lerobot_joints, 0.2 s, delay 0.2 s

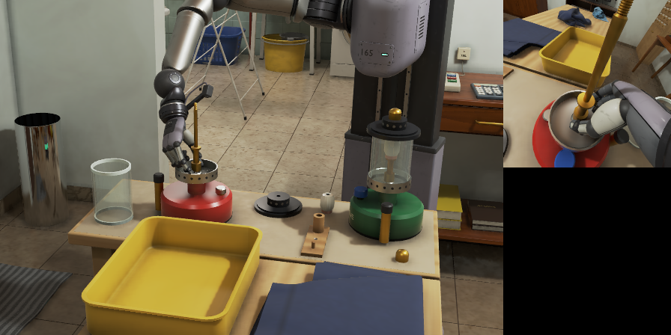R joints 112 62 31 86 -21 -25 -22, 521 -269 122, -14 51 -85, 99 6 -13, 18, tips 12 18 105, 13 61 106, 5 36 62, -8 34 55. Torso joints 826. Base. Camera 1799 521 720, -83 -42 -37, -46 89 2
{"j1.pos": 112.0, "j2.pos": 61.9, "j3.pos": 30.9, "j4.pos": 85.5, "j5.pos": -20.8, "j6.pos": -24.6, "j7.pos": -22.2, "grip.pos": 23, "thumb_x.pos": 12.5, "thumb_y.pos": 17.9, "thumb_z.pos": 104.8, "index_x.pos": 12.7, "index_y.pos": 61.2, "index_z.pos": 105.5, "middle_x.pos": 5.4, "middle_y.pos": 36.2, "middle_z.pos": 62.5, "ring_x.pos": -8.2, "ring_y.pos": 33.9, "ring_z.pos": 55.4, "t1.pos": 825.7, "forward.pos": 0.0, "left.pos": 0.0, "turn_left.pos": 0.0}

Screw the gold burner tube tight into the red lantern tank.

{"j1.pos": 88.4, "j2.pos": 41.9, "j3.pos": 50.3, "j4.pos": 40.6, "j5.pos": -15.3, "j6.pos": -77.4, "j7.pos": -62.8, "grip.pos": 22, "thumb_x.pos": 12.6, "thumb_y.pos": 17.9, "thumb_z.pos": 104.9, "index_x.pos": 12.7, "index_y.pos": 61.0, "index_z.pos": 105.5, "middle_x.pos": 5.4, "middle_y.pos": 36.1, "middle_z.pos": 62.6, "ring_x.pos": -8.2, "ring_y.pos": 33.9, "ring_z.pos": 55.5, "t1.pos": 825.1, "forward.pos": 0.0, "left.pos": 0.0, "turn_left.pos": 0.0}
